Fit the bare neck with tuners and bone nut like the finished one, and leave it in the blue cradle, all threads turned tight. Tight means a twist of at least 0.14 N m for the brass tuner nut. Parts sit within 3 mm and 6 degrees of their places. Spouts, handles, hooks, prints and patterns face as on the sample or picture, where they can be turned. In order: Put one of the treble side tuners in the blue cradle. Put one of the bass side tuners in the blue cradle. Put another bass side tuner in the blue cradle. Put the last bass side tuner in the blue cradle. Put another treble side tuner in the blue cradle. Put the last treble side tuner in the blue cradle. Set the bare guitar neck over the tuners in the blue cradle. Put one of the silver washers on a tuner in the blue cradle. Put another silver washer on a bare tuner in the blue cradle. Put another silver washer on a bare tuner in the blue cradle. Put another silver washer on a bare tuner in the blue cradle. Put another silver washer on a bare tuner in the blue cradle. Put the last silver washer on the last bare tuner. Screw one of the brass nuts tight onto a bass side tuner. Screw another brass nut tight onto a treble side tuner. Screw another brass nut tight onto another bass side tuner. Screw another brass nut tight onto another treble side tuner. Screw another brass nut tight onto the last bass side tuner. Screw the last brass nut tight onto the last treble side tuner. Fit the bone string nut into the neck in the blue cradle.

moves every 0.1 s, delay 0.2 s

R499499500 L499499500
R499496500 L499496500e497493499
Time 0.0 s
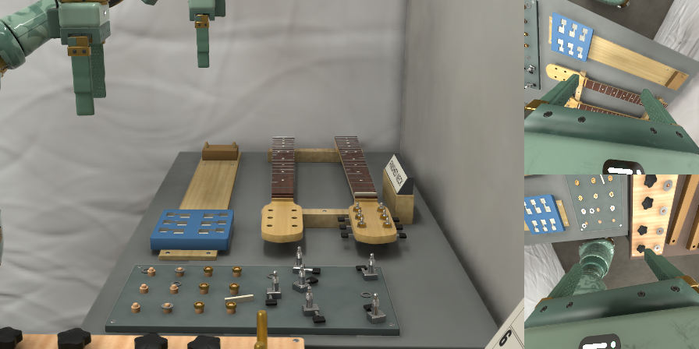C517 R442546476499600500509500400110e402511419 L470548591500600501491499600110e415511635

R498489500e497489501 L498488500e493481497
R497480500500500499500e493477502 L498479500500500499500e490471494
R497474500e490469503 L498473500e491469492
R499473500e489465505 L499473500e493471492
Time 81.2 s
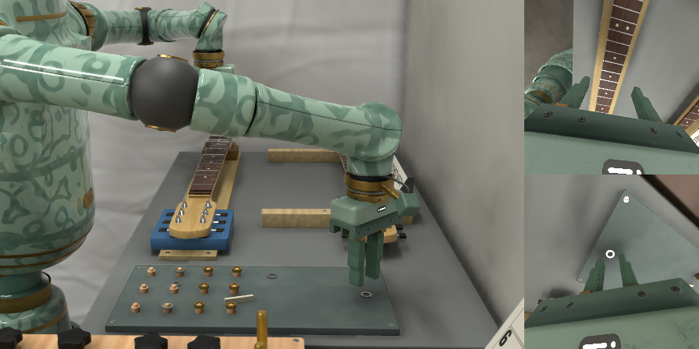C517 R535614483499600501426500433026e468539463 L470587627500600501600500496075e426537684

R500499501
hold
R500499501
R500499501
hold
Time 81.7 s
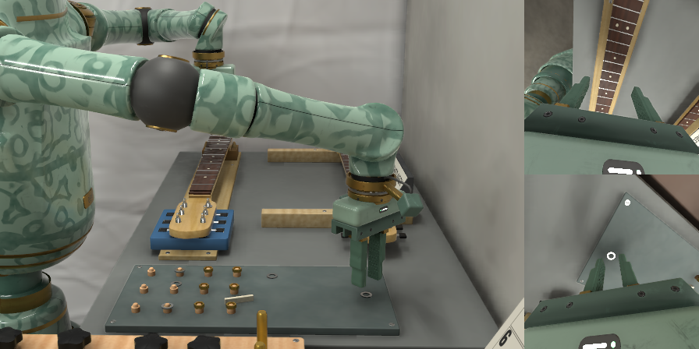C517 R535613483499600500426500432026e468539463 L470586627500600501600500496075e426537684

hold
R500500500
hold
R500505500
R499515500
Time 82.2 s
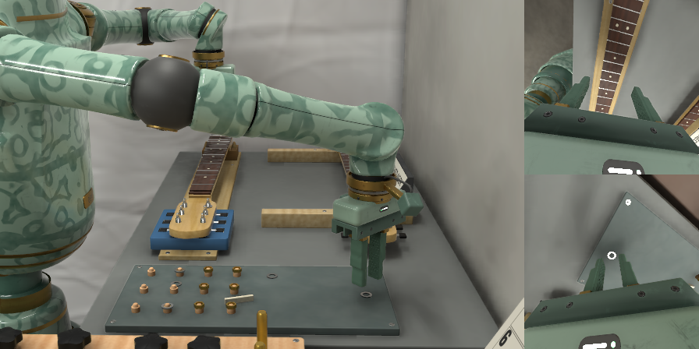C517 R535613484500600500426500433026e468539464 L470586627500600501600500496075e426537684

R499519500
R499512500
R500503500
hold
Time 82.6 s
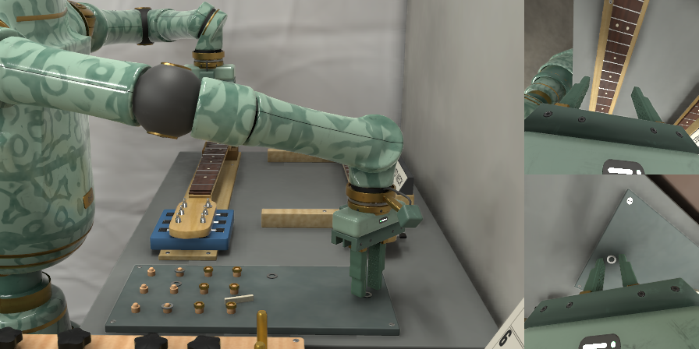C517 R535618484499600500426500433026e468542465 L470587627500600501600500496075e426537684

hold
hold
R500501500500500500474
hold
hold
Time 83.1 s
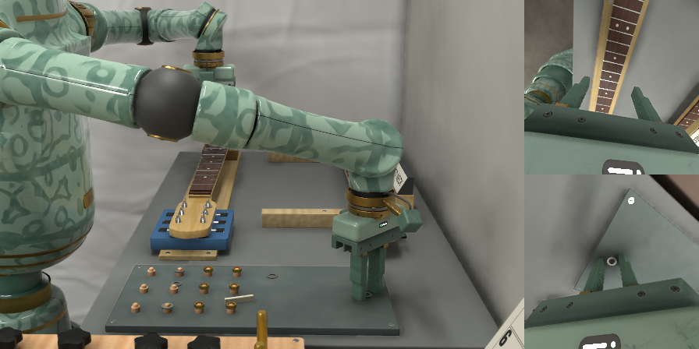C517 R535619484500600500426500432026e468543465 L470586627500600501600500496075e426537684

hold
hold
hold
R498483501
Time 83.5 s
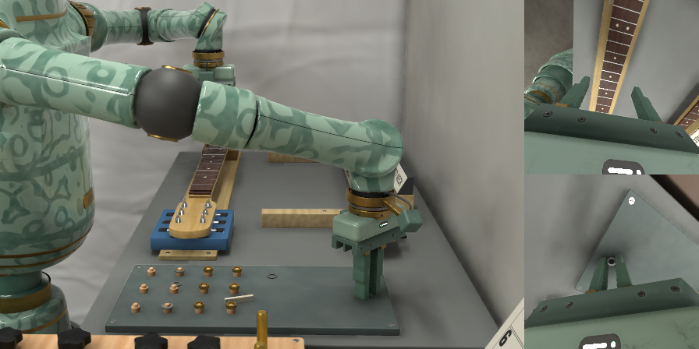C517 R535619484500600500426500432015e468543466 L470586627500600501600500496075e426537684

R495468504
R482469517
R467484531
R460493538
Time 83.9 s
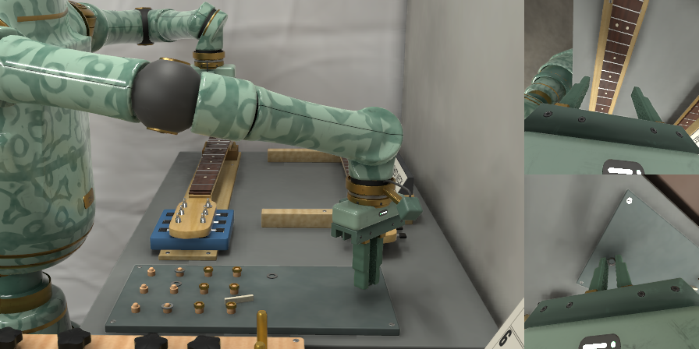C517 R535613484500600500426500432015e468539463 L470587627500600501600500496075e426537684

R458495540
R458495540
R458495541
R458495541e500501501
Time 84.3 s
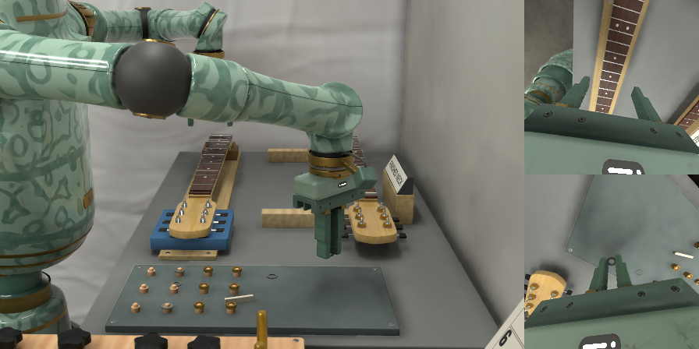C517 R520608499500600500426500432015e465533455 L470587627500600501600500496075e426537684

R458495541
R458496541
R458496541
R459495540
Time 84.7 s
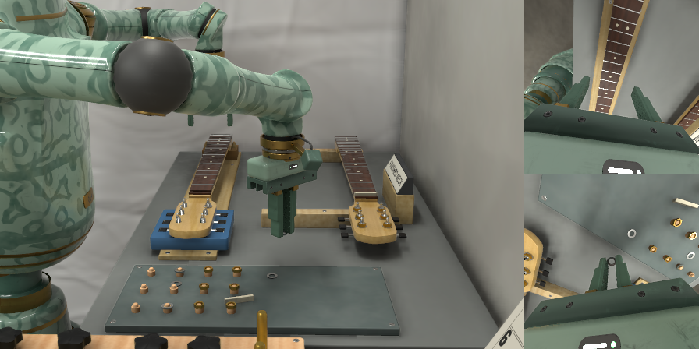C517 R503606515500600500426500433015e465533456 L470586627500600501600500496075e426537684

R459495540
R458495540
R458496540
R459496540
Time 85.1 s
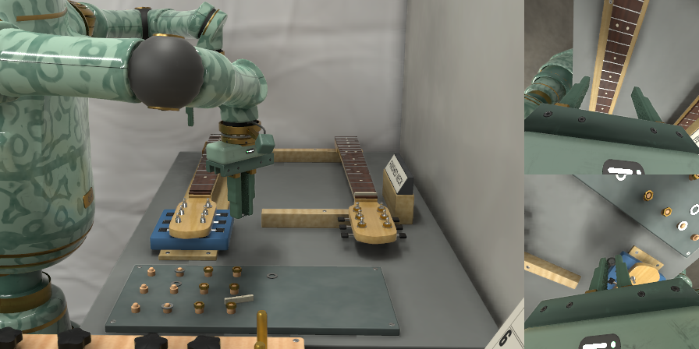C517 R486604532500600500426500433015e469533464 L470586627500600501600500496075e426537684

R460496539
R464500535
R471505528
R483505516
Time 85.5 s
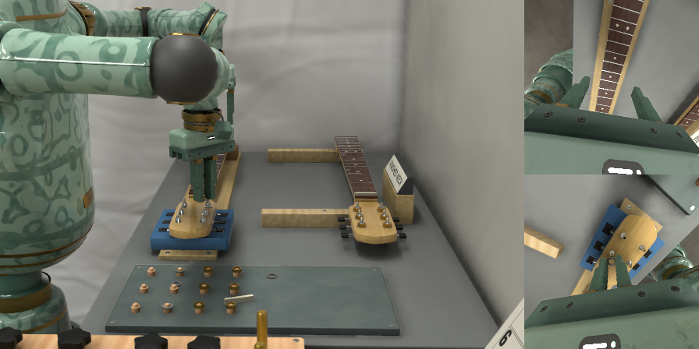C517 R469602549500600500426500433015e472534478 L470586627500600501600500496075e426537684

hold
hold
R500499499
hold
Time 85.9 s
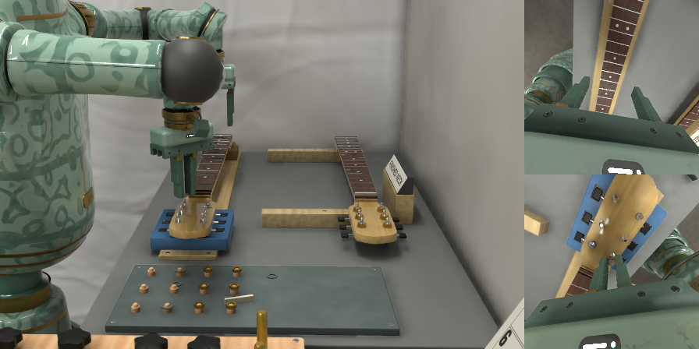C517 R461604557499600500426500432015e473536486 L470586627500600501600500496075e426537684

hold
hold
R499500499
R499500499
hold
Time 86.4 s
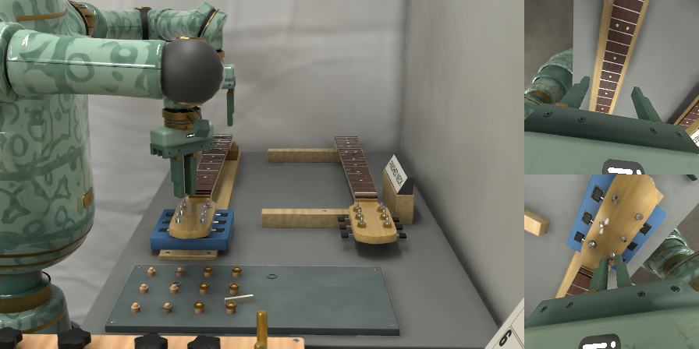C517 R461604557499600500426500432015e473536486 L470586627500600501600500496075e426537684

hold
R500505500
R500510500
R499513500
R499512500
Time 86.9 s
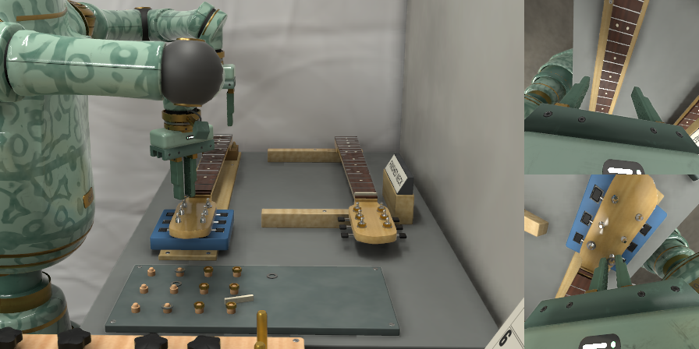C517 R461605556499600500426499432015e473536486 L470586627500600501600500496075e426537684

R499507499
hold
hold
hold
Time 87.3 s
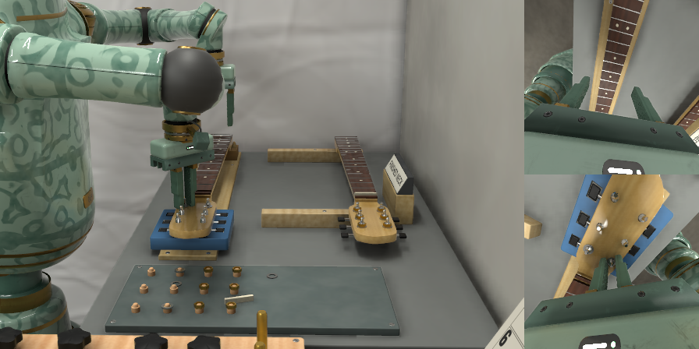C517 R461609556499600500426500432015e473539486 L470586627500600501600500496075e426537684

R500500500500500500510
R500500500500500500506
hold
hold
R500491498
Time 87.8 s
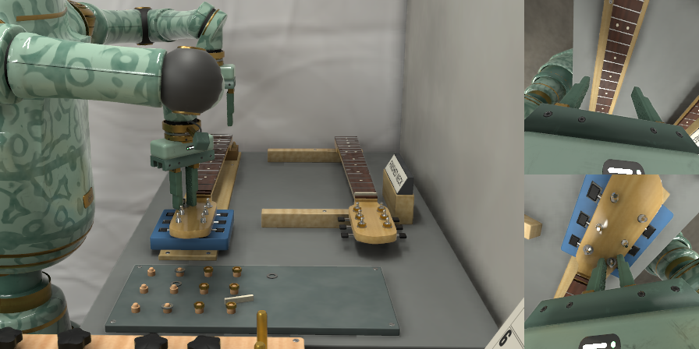C517 R461609556499600500426500432021e473539486 L470586627500600501600500496075e426537684

R500477493e500489491
R500474479500500500505
R500485460
R501496446
